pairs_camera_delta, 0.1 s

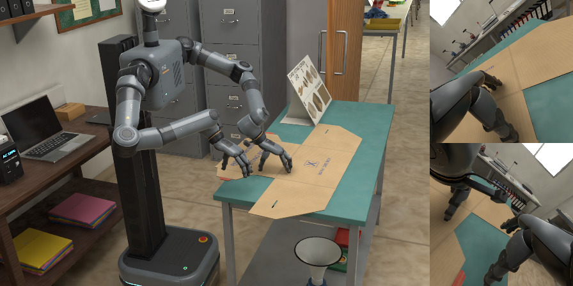R 85 104 1825, 14 91 38, 83 10 -55, 96, tips 17 -13 122, 29 106 123, 6 107 125, -18 107 121. L 252 109 1940, 9 91 41, -98 0 21, 96, tips 17 13 121, 29 -106 123, 6 -107 124, -18 -107 121. Base. Camera 937, -7 -91 -41

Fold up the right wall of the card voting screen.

R: position x=+1 y=+1 z=+0 rotation rx=+0.0 ry=+0.0 rz=+0.1 thumb thumb_x=+0 thumb_y=+0 thumb_z=+0 index index_x=+0 index_y=+0 index_z=+0 middle middle_x=+0 middle_y=+0 middle_z=+0 ring ring_x=+0 ring_y=+0 ring_z=+0 | L: position x=-2 y=+5 z=+3 rotation rx=+0.2 ry=-0.5 rz=+1.3 thumb thumb_x=+0 thumb_y=+0 thumb_z=-1 index index_x=+0 index_y=+0 index_z=+0 middle middle_x=+0 middle_y=+9 middle_z=+2
